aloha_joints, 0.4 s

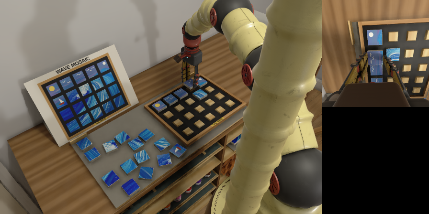R joints 8 54 19 55 0 50 64, 787 -103 79, 1 0 -100, -95 -32 0, 50. Torso joints 263. Base. Camera -160 341 940, 68 -20 -70, -33 -94 -5
[0.136, 0.946, 0.336, 0.968, -0.002, 0.878, 1.111, 0.38, 0.263, 0.000, 0.000, 0.000]

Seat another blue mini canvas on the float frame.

[0.135, 0.972, 0.342, 0.956, -0.002, 0.859, 1.112, 0.34, 0.263, 0.000, 0.000, 0.000]
